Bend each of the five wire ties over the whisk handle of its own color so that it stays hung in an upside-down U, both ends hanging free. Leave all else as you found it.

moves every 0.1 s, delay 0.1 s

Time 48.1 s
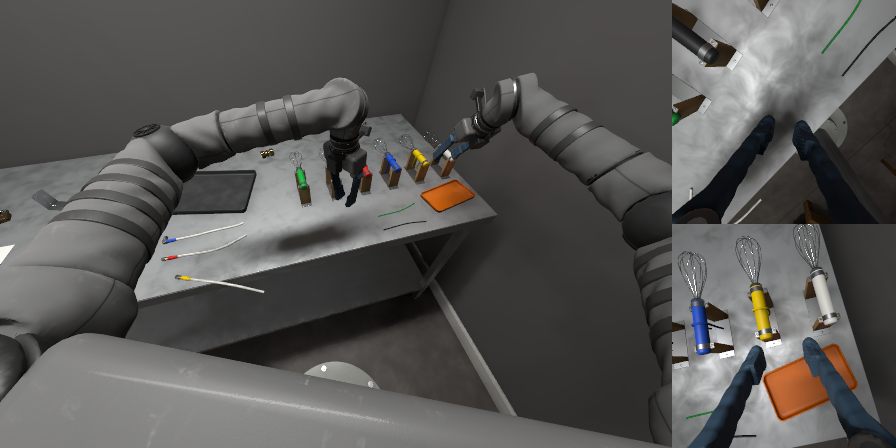C550 R592610408491587549598499518048e624563298 L514619367505600502567499426024e432563340

R530474452499506501500 L581526502502520498500
R524476461499506501500 L580527503502520497500
R517483474 L576528502503520497500
R509491486499502500500 L569528502503521497500
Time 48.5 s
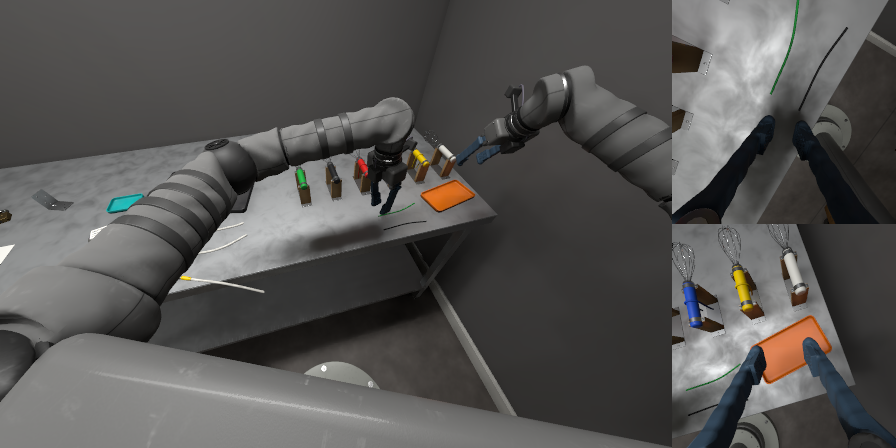C550 R601602395494587549599500512048e635560286 L540627368507600502549498413024e457570338

L559526502503521498500
L549523502503520498500
L533516502503514498500
R500500500 L517509501502508499500
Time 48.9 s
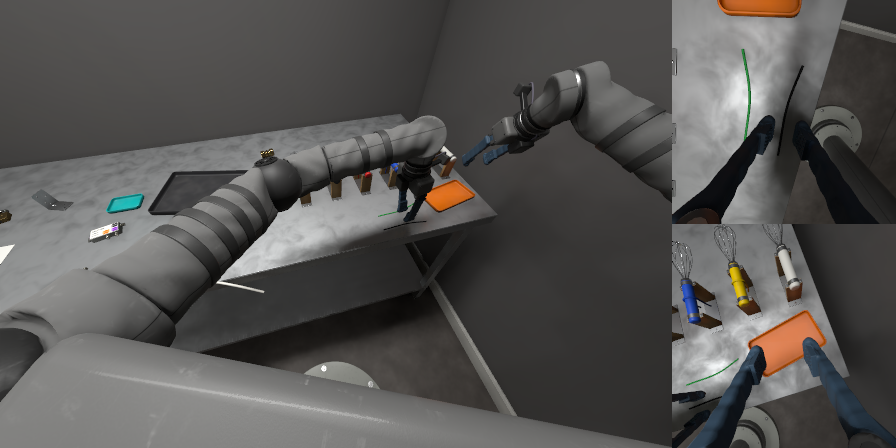C550 R602601393495587548599500511048e636559285 L557635368509600502528499404024e475575333

hold
L501501501
hold
L500500501
hold
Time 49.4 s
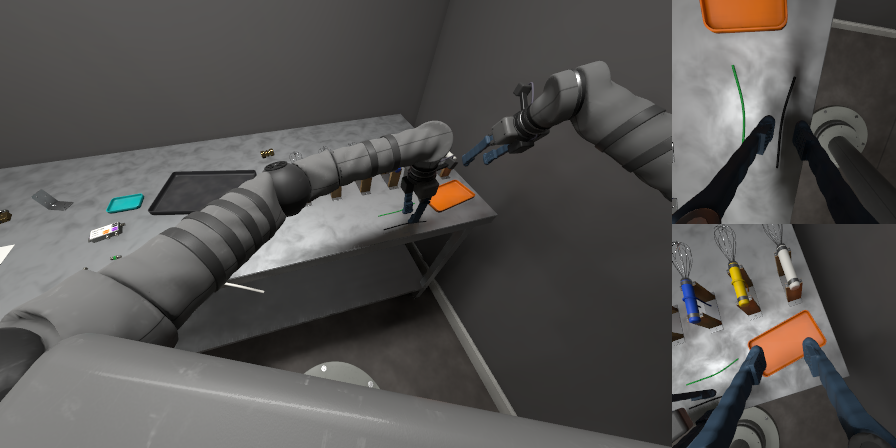C550 R602602393495587548599500511048e636559285 L559636368510600503525500403024e476575332

L500505501500500499484
L500516502
L500525502
L500527502
L501523501
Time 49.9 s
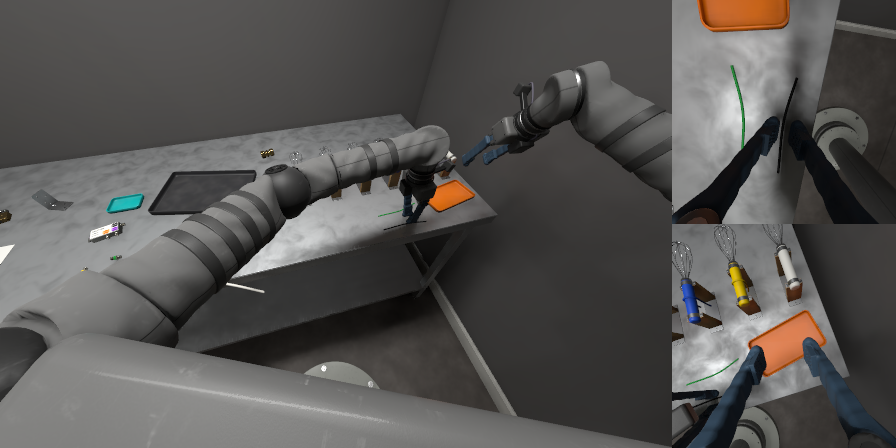C550 R602602393495587548599500511048e636559285 L559641369510599502526500403006e477578331

L500516500
L500510500
L500506500
L500505500500500500495
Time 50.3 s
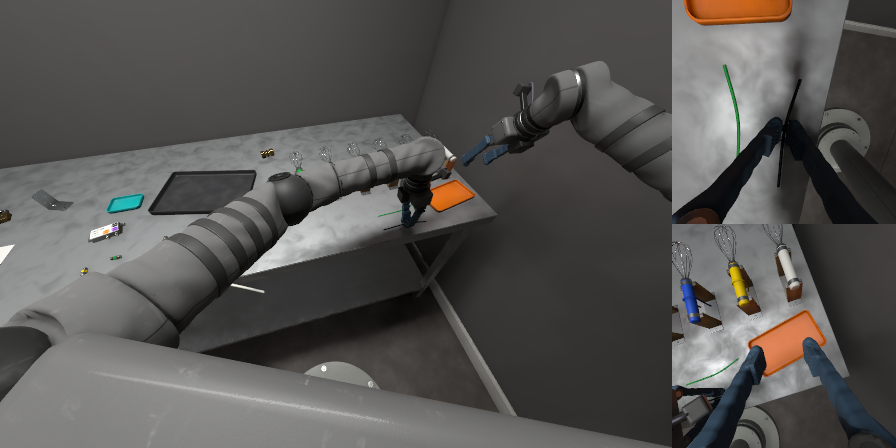C550 R602601393495587548599500511048e636559285 L559645369511599503526500403006e477580330

hold
hold
hold
hold
hold
